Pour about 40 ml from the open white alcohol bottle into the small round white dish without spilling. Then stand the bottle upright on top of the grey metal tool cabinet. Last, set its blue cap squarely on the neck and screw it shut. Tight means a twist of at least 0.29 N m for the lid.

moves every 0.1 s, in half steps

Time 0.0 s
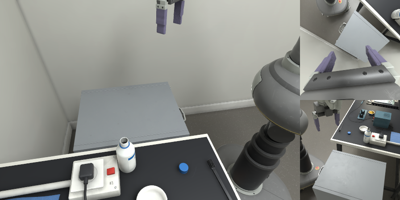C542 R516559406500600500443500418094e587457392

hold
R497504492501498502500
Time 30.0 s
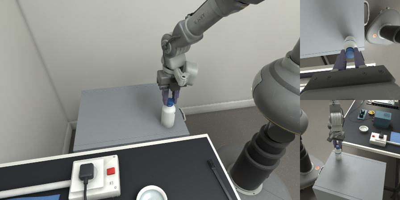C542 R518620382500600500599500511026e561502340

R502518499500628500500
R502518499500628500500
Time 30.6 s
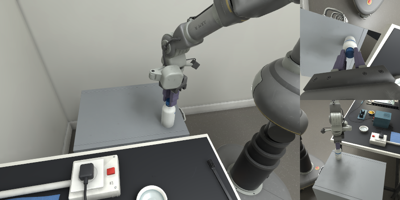C542 R518620382500600500551500414026e562507334

R502518499500628500500e502534480
R502518499500630500500e502530482
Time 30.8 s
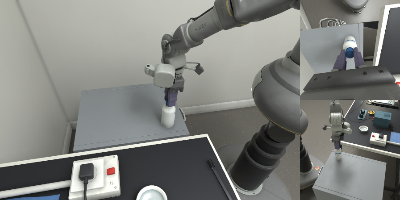C542 R518620382500600500515500401026e563510332

R500516500500622500500e500528487
R500508500500586500500
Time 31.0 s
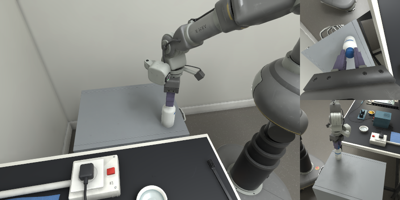C542 R518620382500600500478500402026e563511331

R501500497500546500510
R501498497500516500508
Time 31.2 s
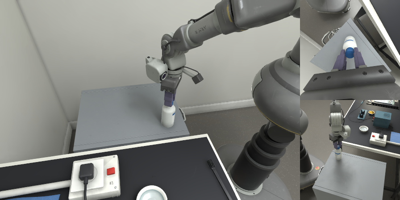C542 R518620382500600500461500408026e563512331

hold
hold
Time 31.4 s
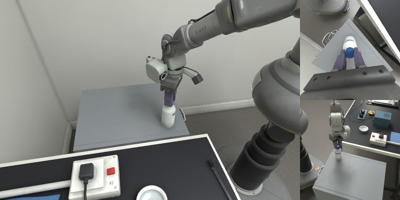C542 R518620382500600500459500409032e563512330

hold
hold
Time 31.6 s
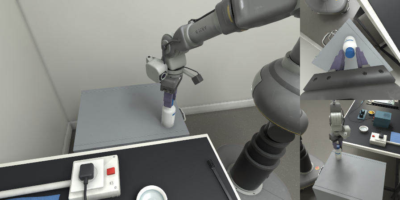C542 R518620382500600500459500409036e563512330

R500498500500498500500
R500488500500484500500
